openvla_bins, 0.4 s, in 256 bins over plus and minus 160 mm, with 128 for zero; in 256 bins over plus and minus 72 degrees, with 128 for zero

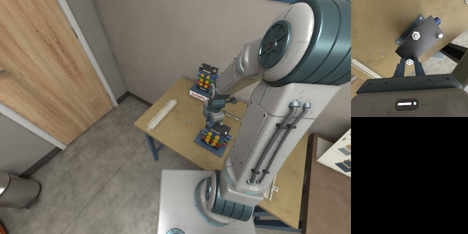R 177 28 713, 1 59 81, 30 77 -56, 24. Base. Camera 808, 0 -59 -80

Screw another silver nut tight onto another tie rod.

128 128 128 128 87 73 0 128 128 128
